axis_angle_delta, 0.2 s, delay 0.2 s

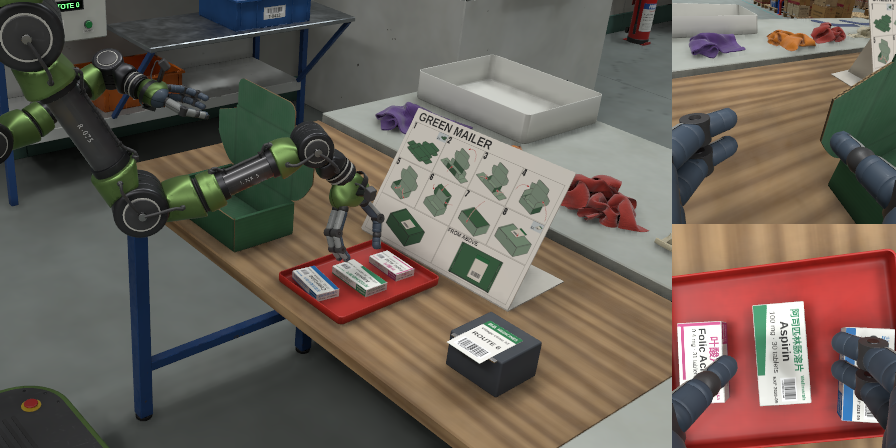R 614 -498 863, -1 -37 -93, -100 2 0, 71, tips 0 -44 146, 12 43 147, -12 43 147. L 618 93 964, 82 -48 -31, -50 -86 -1, 70, tips 0 44 145, 12 -43 146, -12 -43 146. Base. Camera -492 -1660 1748, 59 66 -46, 77 -64 7

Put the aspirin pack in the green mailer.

right position: 0.5 0.2 -0.2; rotation: -0.23 0.96 0.14 0.2; gripper: 7.1; thumb: 0.0 0.0 0.0; index: 0.0 0.0 0.0; middle: 0.0 0.1 0.0
left position: 0.5 0.2 -0.3; rotation: 0.23 0.97 0.12 0.4; gripper: 7.0; thumb: 0.0 0.0 0.0; index: 0.0 0.0 0.0; middle: 0.0 0.0 0.0
base: -0.1 -0.1 0.0
